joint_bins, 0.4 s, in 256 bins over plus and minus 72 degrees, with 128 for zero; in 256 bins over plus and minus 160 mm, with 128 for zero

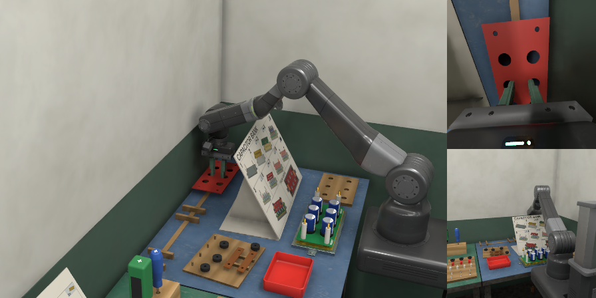R joints 9 64 53 0 64 -99, 708 -168 812, 0 0 -100, 100 0 0, 28. Torso joints 424. Base. Camera 108 1512 1766, 29 -85 -43, -94 -33 2

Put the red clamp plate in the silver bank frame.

128 126 128 128 130 128 0 128 128 128 128
